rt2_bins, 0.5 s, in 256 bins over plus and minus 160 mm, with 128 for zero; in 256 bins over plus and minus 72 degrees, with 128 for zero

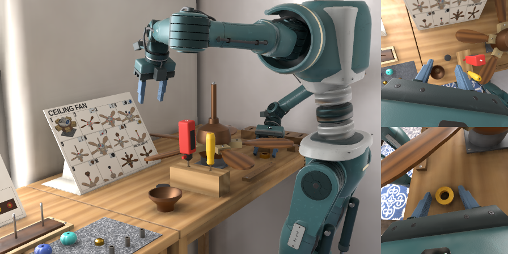R 349 -292 796, -12 72 -68, 99 16 0, 66. L 446 297 1103, 31 -14 -94, -42 -91 0, 54. Base. Camera -469 1431 1358, 55 -80 -23, -83 -56 -1

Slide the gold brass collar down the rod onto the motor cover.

0 128 128 128 128 128 128 249 128 128 128 128 128 128 130 128 128 128
